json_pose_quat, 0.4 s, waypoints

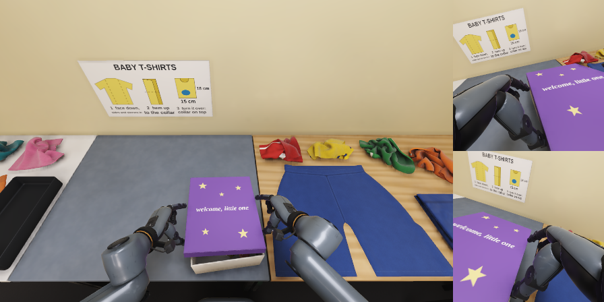R 398 -120 173, 9 41 -91, 99 0 10, 66, tips 18 -8 122, 29 105 124, 6 44 75, -13 41 67. L 365 145 174, 15 -41 -90, -98 -19 -7, 66, tips 18 9 122, 29 -105 124, 6 -43 75, -13 -40 67. Base. Head 0 49. Camera 129 0 798, 66 0 -75, 0 -100 0
{"right": {"position": [0.398, -0.120, 0.173], "rotation": [0.115, -0.682, -0.699, -0.184], "gripper": 0.066, "thumb": [0.018, -0.008, 0.122], "index": [0.029, 0.105, 0.124], "middle": [0.006, 0.044, 0.075], "ring": [-0.013, 0.041, 0.067]}, "left": {"position": [0.365, 0.145, 0.174], "rotation": [0.114, 0.748, -0.625, 0.193], "gripper": 0.066, "thumb": [0.018, 0.009, 0.122], "index": [0.029, -0.105, 0.124], "middle": [0.006, -0.043, 0.075], "ring": [-0.013, -0.040, 0.067]}, "base": [0.000, 0.000, 0.000], "head": [0.002, 0.850]}

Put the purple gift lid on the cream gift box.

{"right": {"position": [0.396, -0.117, 0.172], "rotation": [0.121, -0.679, -0.700, -0.186], "gripper": 0.067, "thumb": [0.026, -0.009, 0.122]}, "left": {"position": [0.358, 0.142, 0.169], "rotation": [0.114, 0.756, -0.614, 0.198], "gripper": 0.067, "thumb": [0.025, 0.009, 0.122], "index": [0.029, -0.105, 0.123]}, "head": [0.000, 0.850]}
